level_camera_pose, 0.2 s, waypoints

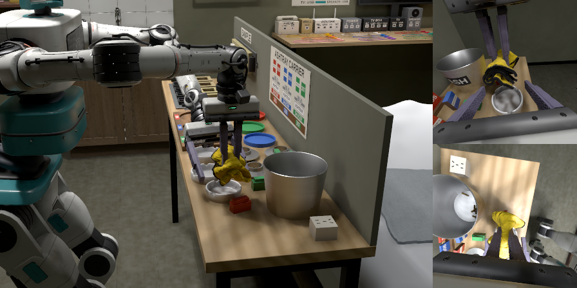R 33 494 1126, 0 100 0, -99 0 -15, 17. L 17 540 1174, 29 50 -82, -94 0 -33, 110. Base. Camera 606, 0 36 93, 100 0 0
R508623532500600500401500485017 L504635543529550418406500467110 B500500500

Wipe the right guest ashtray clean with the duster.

R508623532500600500401500484009 L504638543
